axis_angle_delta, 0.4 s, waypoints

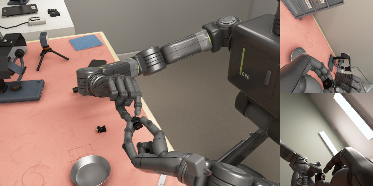R 591 99 222, 9 95 -29, -45 30 84, 8, tips 15 31 124, 16 63 125, 6 44 75, -10 40 66, -21 39 60. L 594 130 214, -8 -97 23, -84 19 51, 14, tips 14 -30 124, 23 -58 125, 6 -60 124, -10 -43 56, -22 -42 51. Camera 771 526 616, -34 -74 -58, -91 42 0

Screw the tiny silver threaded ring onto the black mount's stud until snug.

right position: -0.2 -0.1 0.0; rotation: -0.15 -0.94 0.31 3.7; gripper: 0.8; thumb: 0.0 0.0 0.0; index: 0.0 -0.1 0.0; middle: 0.0 0.0 0.0; ring: 0.0 0.0 0.0; little: 0.0 0.0 0.0
left position: 0.0 0.0 0.0; gripper: 0.0; thumb: 0.3 -2.4 -0.9; index: -0.2 1.2 -0.5; middle: 0.0 1.1 -0.5; ring: -0.1 0.1 0.0; little: 0.0 0.0 0.0
